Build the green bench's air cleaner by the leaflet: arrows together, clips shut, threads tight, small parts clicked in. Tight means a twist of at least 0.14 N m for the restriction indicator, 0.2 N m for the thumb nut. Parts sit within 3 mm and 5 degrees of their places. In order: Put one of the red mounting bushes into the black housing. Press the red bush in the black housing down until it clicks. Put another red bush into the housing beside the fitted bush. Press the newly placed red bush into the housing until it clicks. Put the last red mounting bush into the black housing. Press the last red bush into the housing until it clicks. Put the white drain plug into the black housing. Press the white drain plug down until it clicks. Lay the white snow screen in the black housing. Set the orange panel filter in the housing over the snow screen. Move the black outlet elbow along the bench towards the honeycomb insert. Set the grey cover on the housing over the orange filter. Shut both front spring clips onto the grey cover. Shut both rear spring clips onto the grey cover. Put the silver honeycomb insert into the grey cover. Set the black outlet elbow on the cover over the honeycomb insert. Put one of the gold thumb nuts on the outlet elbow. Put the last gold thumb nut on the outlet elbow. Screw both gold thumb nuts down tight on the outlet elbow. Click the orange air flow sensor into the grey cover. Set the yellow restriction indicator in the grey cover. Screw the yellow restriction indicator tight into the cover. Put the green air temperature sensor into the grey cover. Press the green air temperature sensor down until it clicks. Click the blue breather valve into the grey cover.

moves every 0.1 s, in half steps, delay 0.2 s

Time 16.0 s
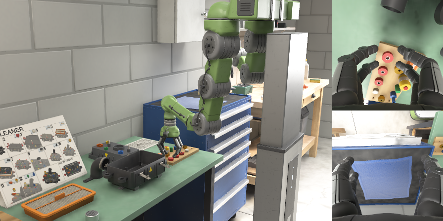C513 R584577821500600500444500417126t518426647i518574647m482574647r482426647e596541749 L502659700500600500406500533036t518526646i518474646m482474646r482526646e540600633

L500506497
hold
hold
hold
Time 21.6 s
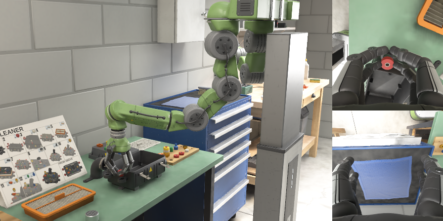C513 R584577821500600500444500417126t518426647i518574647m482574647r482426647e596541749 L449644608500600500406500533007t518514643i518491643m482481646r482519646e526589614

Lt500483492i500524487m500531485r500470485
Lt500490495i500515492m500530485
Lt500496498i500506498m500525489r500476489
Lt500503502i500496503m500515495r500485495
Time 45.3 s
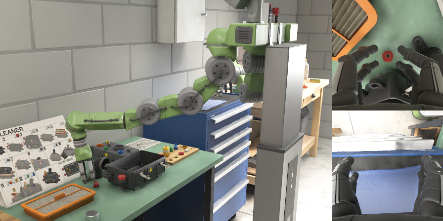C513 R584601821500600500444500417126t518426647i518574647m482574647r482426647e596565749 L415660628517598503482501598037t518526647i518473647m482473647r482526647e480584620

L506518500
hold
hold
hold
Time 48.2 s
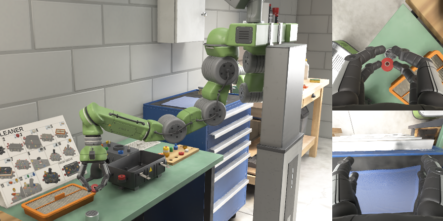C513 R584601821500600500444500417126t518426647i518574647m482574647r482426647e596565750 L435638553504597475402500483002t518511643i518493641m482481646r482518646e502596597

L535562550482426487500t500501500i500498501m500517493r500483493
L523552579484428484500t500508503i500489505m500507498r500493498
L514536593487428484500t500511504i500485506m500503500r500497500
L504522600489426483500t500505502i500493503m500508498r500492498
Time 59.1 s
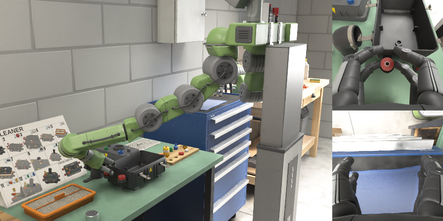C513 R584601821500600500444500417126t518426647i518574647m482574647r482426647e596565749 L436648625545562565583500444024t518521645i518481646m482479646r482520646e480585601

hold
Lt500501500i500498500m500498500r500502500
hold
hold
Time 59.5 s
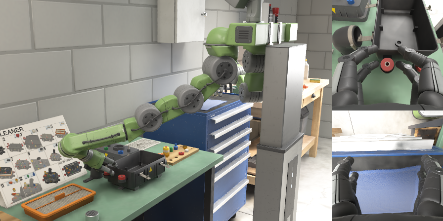C513 R584601821500600500444500417126t518426647i518574647m482574647r482426647e596565749 L436648626545562565583499444038t518527646i518473647m482474646r482526647e480585601

L501482499499500501500
L500466500493500504500
L494466500477500514500
L490478501462500527500
L486488500450500535500
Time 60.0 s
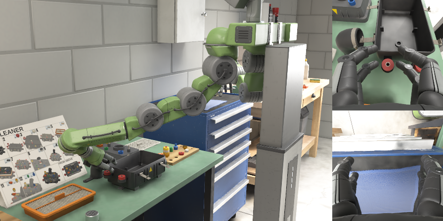C513 R584601821500600500444500417126t518426647i518574647m482574647r482426647e596565749 L435644625543566562583499444038t518527646i518473646m482473646r482526647e482585601

L483492500445502538500
L482498501442500538500
L482504501445500538500
L484508501453500533500
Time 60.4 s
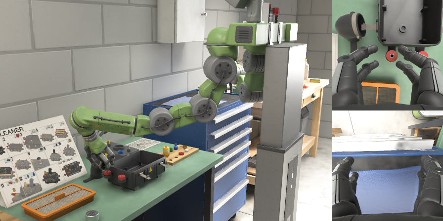C513 R585601821500600500444500417126t518426647i518574647m482574647r482426647e596565749 L431642625523592533583500444038t518527646i518473646m482473646r482526647e492592609

L489510500463500525500
L493516499479500516500
L499522499490500507500
L504530496
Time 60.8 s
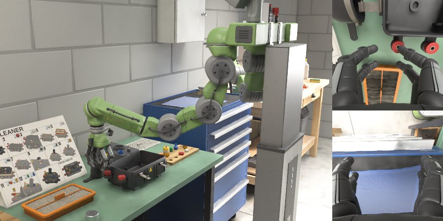C513 R584601821500600500444500417126t518426647i518574647m482574647r482426647e596565749 L427645624502600503583500444038t518527646i518473646m482473646r482526647e501600618

L508536494
L510540493
L510548493
L508548494t500502503
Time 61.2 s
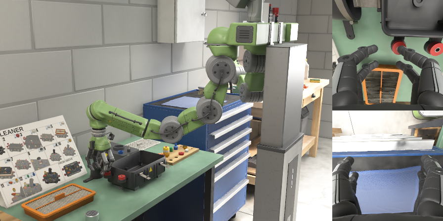C513 R585601821500600500444500417126t518426647i518574647m482574647r482426647e596565749 L428648624500600500583500444036t518525645i518473646m482473646r482526647e502603619

L504546496t500505505
hold
Lt500508506
L503542497t500508507
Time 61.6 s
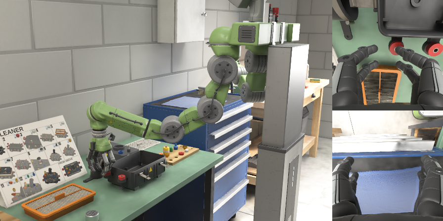C513 R586601821500600500444500417126t518426647i518574647m482574647r482426647e596565749 L428649623501600501583500444032t518522643i518473646m482473646r482526647e502603618

L500522500t500509507
L499498507500502503500t500509506
L510470527500506503500t500510505
L533444549500512503500
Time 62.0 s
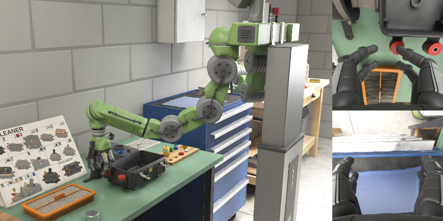C513 R585602821500600500444500417126t518426647i518574647m482574647r482426647e596565749 L428648623502600500583499444034t518524647i518473646m482473646r482526647e501602619

L564438575500520506500t500499499
L589456592501526504500t500495496
L600474600501532501500t500495496
L598484600501536499500
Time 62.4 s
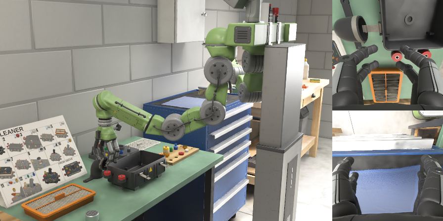C513 R584601821500600500444500417126t518426647i518574647m482574647r482426647e596565749 L436639635500600500576500435041t518531650i518473646m482473646r482526647e506601622

L595492600500540497500
L596498599500542497500
L599500599501544496500
L602502599503546497500
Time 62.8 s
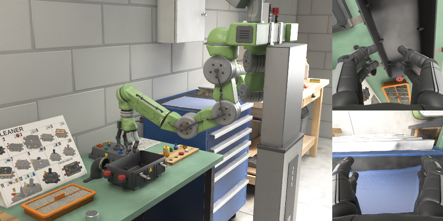C513 R585601821500600500444500417126t518426647i518574647m482574647r482426647e596565750 L456636656499600499557500418037t518527647i518473646m482473646r482526647e521601627

L602506599501548499500
L600510600501548499500
L599512599503546497500
L598516598503546497500
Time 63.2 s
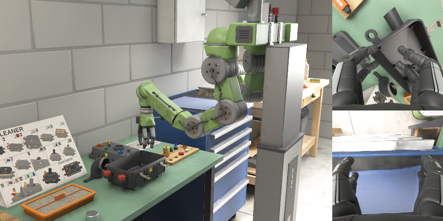C513 R585601821500600500444500417126t518426647i518574647m482574647r482426647e596565749 L476637677499600499528499404037t518527647i518473646m482473646r482526647e531602630

L599520596501544499500
L599522596501542499500
L599528596503538497500
L598532595503534497500
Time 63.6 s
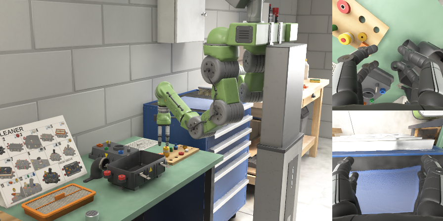C513 R584601821500600500444500417126t518426647i518574647m482574647r482426647e596565749 L496640698499600499496499400037t518527647i518473646m482473646r482526647e535604636

L589536589503530497500
L578536578501524499500
L558530555501516499500
L538522535503510497500
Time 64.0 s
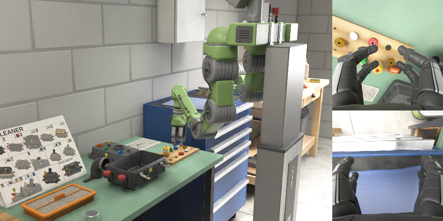C513 R585601821500600500444500417126t518426647i518574647m482574647r482426647e596565749 L515648717499600499473499404037t518527647i518473646m482473646r482526647e538608646

L520510517503506497500
hold
hold
hold
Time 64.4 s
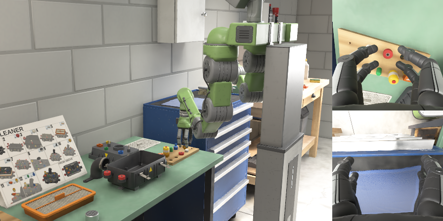C513 R585601821500600500444500417126t518426647i518574647m482574647r482426647e596565749 L522652724500600500467500406037t518527647i518473646m482473646r482526647e540610652

hold
hold
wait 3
L497520494
L494542494
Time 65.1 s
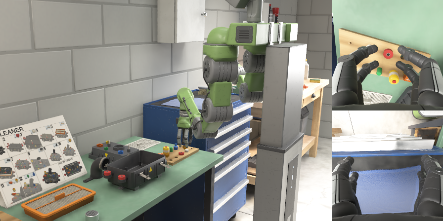C513 R585601821500600500444500417126t518426647i518574647m482574647r482426647e596565749 L522652724500600500467500406037t518527647i518473646m482473646r482526647e540610652

L497554494
L500548497
L500534497
L500518497
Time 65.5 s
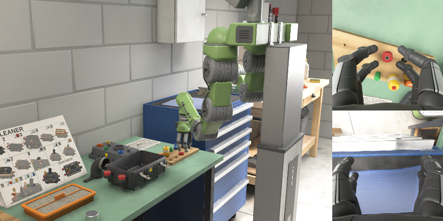C513 R585601821500600500444500417126t518426647i518574647m482574647r482426647e596565749 L521659724500600500467500406037t518527647i518473646m482473646r482526647e540612650

L501508496
hold
hold
hold
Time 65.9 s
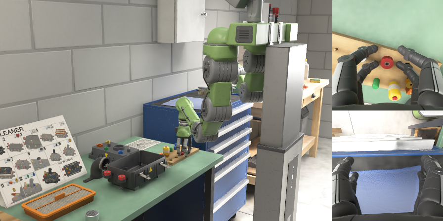C513 R585601821500600500444500417126t518426647i518574647m482574647r482426647e596565749 L521664724500600500467500406037t518527647i518473646m482473646r482526647e540614650

L500500497t500497500i500503500m500503500r500497500
L500502497t500492500i500508500m500508500r500492500
Lt500488500i500512500m500512500r500488500
Lt500488500i500512500m500512500r500488500
Lt500499499i500502499m500503499r500497499
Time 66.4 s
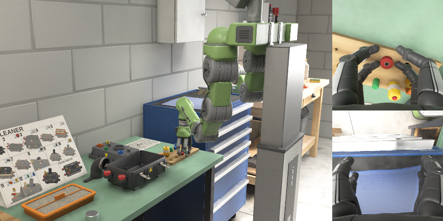C513 R585601821500600500444500417126t518426647i518574647m482574647r482426647e596565749 L521664724500600500467500406028t518522647i518478647m482478647r482523647e540614650

L500500497t500496497i500509496m500512495r500488495
L500486497t500489493i500518490m500524488r500477488
L499466496500498500500t500483491i500525486m500531484r500470484
L490448490500490500500t500488494i500518490r500471485
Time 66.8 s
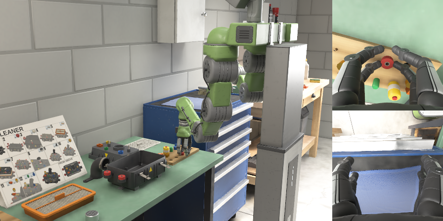C513 R584602821500600500444500417126t518426647i518574647m482574647r482426647e596565749 L521663724500600500467500406003t518511643i518492643m482481646r482519646e540614650

L477440477500480500500t500494498i500509496m500526488r500475489
L451442456500462500500t500501501i500499501m500517494r500484494
L428450439500444500500t500508503i500489504m500507498r500494498
L417462431500434500500t500511503i500486505m500502499r500499500
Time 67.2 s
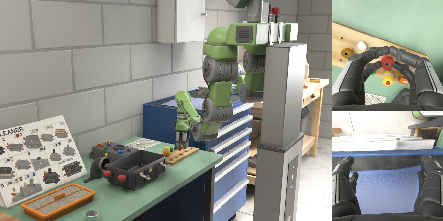C513 R585601821500600500444500417126t518426647i518574647m482574647r482426647e596565749 L517653721500600500477500403000t518508642i518496640m482481646r482518645e539612649

L414472428497430500500t500505501i500493502m500508497r500493497
L412482426497428500500t500492496i500510495m500520491r500480492
L412486426499428501500t500482492i500524487m500531485r500470485
L418490429499438501500i500521489
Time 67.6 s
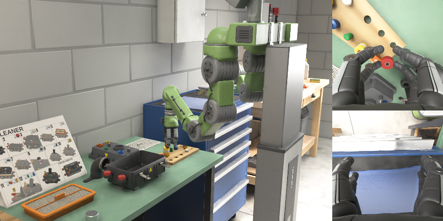C513 R584601821500600500444500417126t518426647i518574647m482574647r482426647e596565749 L500646707500600500523500403014t518516644i518486644m482481646r482519646e535611643

L425492436499450501500t500492496i500512494m500529486r500471486
L442498448499466501500t500499499i500503499m500521491r500479491
L462498465500480500500t500505502i500494503m500511496r500489496
L482498482t500512504i500485506m500502500r500498500
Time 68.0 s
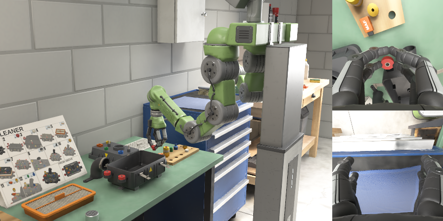C513 R585601821500600500444500417126t518426647i518574647m482574647r482426647e596565749 L484644693500600500561500421000t518508641i518497639m482482645r482519645e531610638

L493498493499498501500t500510504m500502500
Lt500498499i500501499m500514495r500486495
L501498499t500485494i500519491m500526489r500474489
Lt500482492i500525487m500530485r500470485
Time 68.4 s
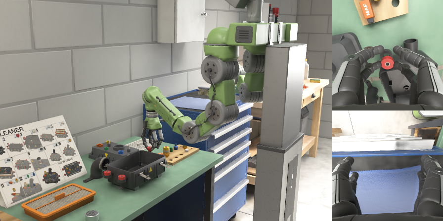C513 R585601821500600500444500417126t518426647i518574647m482574647r482426647e596565749 L480644690500600500565500424018t518518645i518484645m482480646r482520646e529610637

Li500517492
Lt500496498i500507497m500525489r500475489
Lt500503501i500497502m500515494r500485495
Lt500509504i500488505m500505499r500495499
Lt500511504i500485506m500502500r500498500
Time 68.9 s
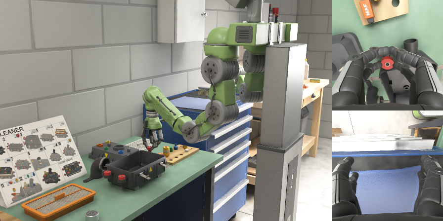C513 R584601821500600500444500417126t518426647i518574647m482574647r482426647e596565749 L480644690500600500565500424000t518508641i518497640m482482646r482519645e529610637

Lt500504502i500493503m500507498r500492498
Lt500491496i500511495m500520492r500480492
Lt500481492i500525487m500531485r500469485
Lt500485493m500530485r500470485
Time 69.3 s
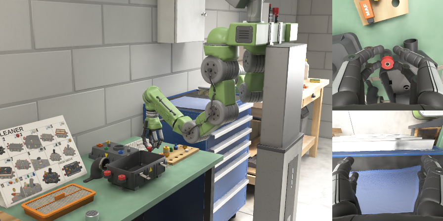C513 R585602821500600500444500417126t518426647i518574647m482574647r482426647e596565749 L480644690500600500565500424017t518517645i518485645m482481646r482520646e529610637

Lt500492496i500512493
Lt500499499i500503499m500521491r500479491
Lt500506502i500494503m500511496r500489496
L501506499t500512504i500485506m500502500r500498500
L503514500t500508503i500488504m500505499r500495499
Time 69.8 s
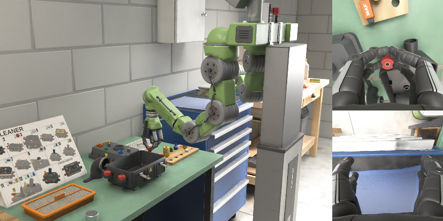C513 R585601821500600500444500417126t518426647i518574647m482574647r482426647e596565749 L480644690500600500565500424000t518508642i518496640m482482646r482519646e529610637

L501516499t500496498i500505497m500517493r500483493e500506500
L501514499t500483493i500522489m500529486r500471486e501502499
L500514497t500483492i500523488m500530485r500470485e501502499
L501516496t500491496i500513493e501504499
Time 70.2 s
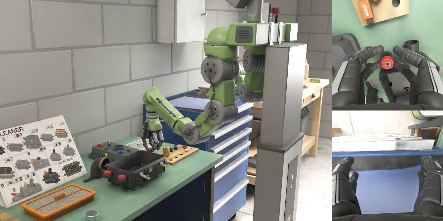C513 R585601821500600500444500417126t518426647i518574647m482574647r482426647e596565749 L480647690500600500565500424013t518516644i518487644m482481646r482519646e530611637

L501516496t500497498i500505498m500523490r500477490e501504499
L503516497t500504501i500495502m500514495r500487496e501504499
L503516497t500511504i500486506m500504500r500498501e501504499
Lt500510504i500485506m500503500r500500501e501504499
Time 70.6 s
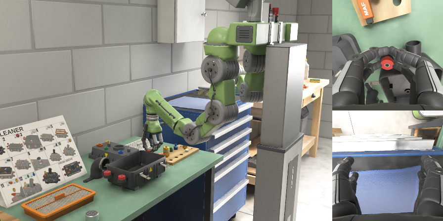C513 R585601821500600500444500417126t518426647i518574647m482574647r482426647e596565749 L480649690499600500565501424000t518508641i518497640m482481645r482518644e530611637

Lt500501501i500498501m500512496r500490497
Lt500488495i500516492m500524490r500478491
Lt500482491i500525486m500530485r500472486
Lt500487493i500519490
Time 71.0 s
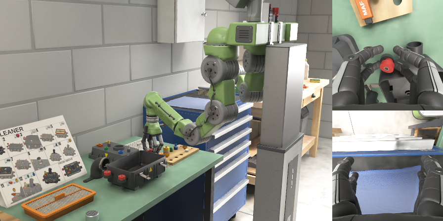C513 R584602821500600500444500417126t518426647i518574647m482574647r482426647e596565750 L480651691499600500565500424016t518517645i518485645m482481646r482518645e530612636

Lt500494497i500508496m500527487r500475488
Lt500501501i500499502m500518493r500485494
Lt500508503i500489505m500508497r500495498
Lt500511504i500485506m500503499r500501500
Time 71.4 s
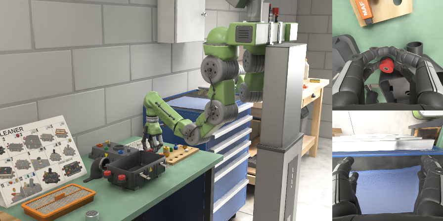C513 R584601821500600500444500417126t518426647i518574647m482574647r482426647e596565749 L480651690499600500565500424000t518508641i518497639m482481646r482517645e530612636

Lt500505502i500492503m500508498r500495499
Lt500492497i500510495m500520492r500483493
L503492497t500482492i500524487m500531485r500472486
L501482499i500521489
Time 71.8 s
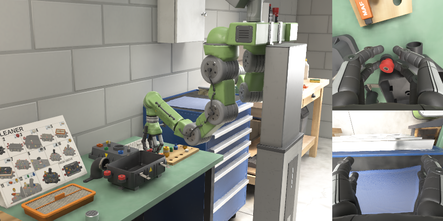C513 R585601821500600500444500417126t518426647i518574647m482574647r482426647e596565749 L480651690499600500565500424014t518516645i518486644m482480646r482517645e531612636

L501476499t500493497i500511495m500529486r500477489
L499476499t501500500i500501500m500519492r500486494
L499482499t500507503i500491504m500509497r500495499
Lt500511504i500485506m500502500r500502501
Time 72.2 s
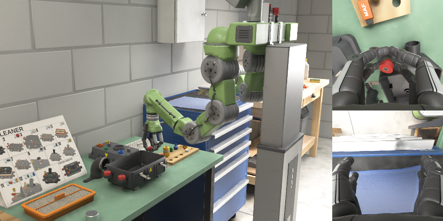C513 R585601821500600500444500417126t518426647i518574647m482574647r482426647e596565749 L480647691500600500565500424000t518508641i518497640m482482646r482514644e530610637

Lt500508503i500488505m500503499r500500501
Lt500496498i500505498m500515494r500486495
Lt500484493i500522489m500526487r500474488
Lt500483492i500524487m500528486r500472485
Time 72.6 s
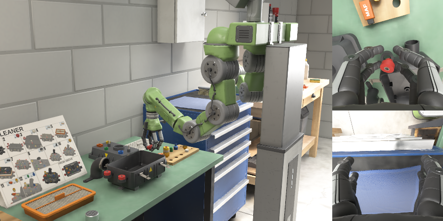C513 R584602821500600500444500417126t518426647i518574647m482574647r482426647e596565749 L480646691500600500565500424017t519517645i518484645m482482646r482518646e530609637

Lt500490495i500515492r500473486
Lt500497499i500505498m500521491r500480491
Lt500504501i500495502m500511496r500490496
Lt500511504i500486505m500501500r500500501
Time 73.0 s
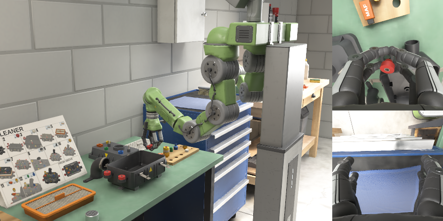C513 R585601821500600500444500417126t518426647i518574647m482574647r482426647e596565749 L480646691500600500565500424000t519508641i518497639m482484645r482516645e530609637

Li500485505m500500501r500501500
Lt500502501i500497501m500508497r500492497
Lt500488495i500515493m500521491r500480491
Lt500482492i500525488m500529486r500472486
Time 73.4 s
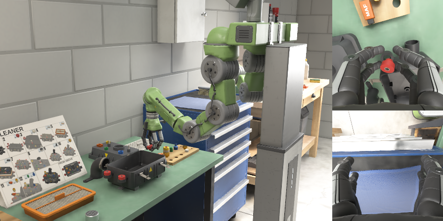C513 R584602821500600500444500417126t518426647i518574647m482574647r482426647e596565749 L480646691500600500565500424017t519518645i518484644m482482646r482518646e530609637

Lm500527487r500473487
Lt500493497i500510495m500525488r500474488
Lt500499500i500500501m500513495r500487495
Lt500506502i500491504m500503499r500497499
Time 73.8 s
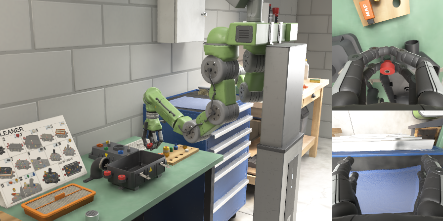C513 R585601821500600500444500417126t518426647i518574647m482574647r482426647e596565749 L480646691500600500565500424000t519508641i518497639m482488644r482513643e530609637

Lt500511504i500484506m500496502r500504502
Lt500509503i500488504m500498501r500502501
Lt500496499i500505498m500511496r500489496
Lt500483493i500523489m500524488r500476488
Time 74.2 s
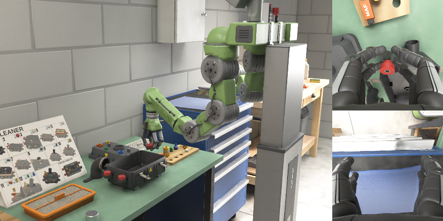C513 R585601821500600500444500417126t518426647i518574647m482574647r482426647e596565749 L480646691500600500565500424013t519516644i518487644m482485645r482515645e530609637

Lt500481492i500525488m500525487r500474487
L500500497496500504500t500486494i500518491m500522488r500477489
L500502497490500513500t500491497i500511496m500514494r500486494
L501504499486500517500t500508505i500490507m500492506r500509506
